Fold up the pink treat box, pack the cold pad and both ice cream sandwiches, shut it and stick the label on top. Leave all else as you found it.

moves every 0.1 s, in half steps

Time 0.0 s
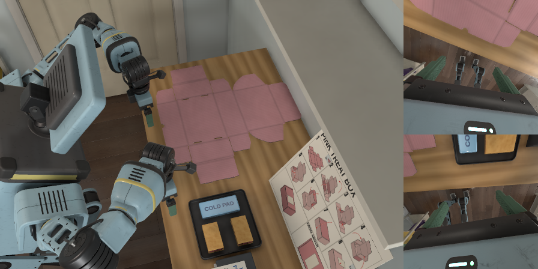C553 R464776399500600500539500408110e434712329 L441782484499600500538500408110e395736545

hold
B501501499
B503505497
B505511493
B508516490
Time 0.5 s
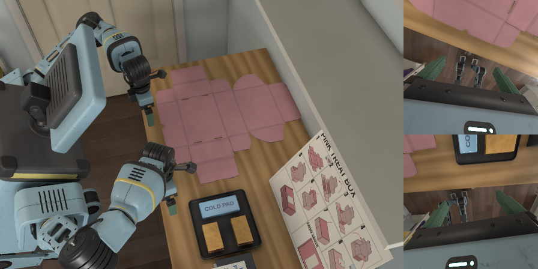C553 R464776400500600500538500408110e434712330 L442782485499600500537500407110e396736547

B510520487
B513524484
B515528481
B516531479
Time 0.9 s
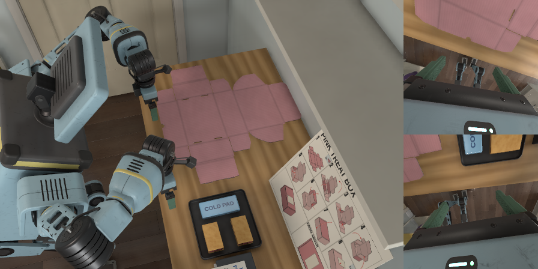C553 R464776406500600500534500406110e430712338 L446782492499600500533500406110e403736556

B518534478
B519535477
B519536476
B519536475
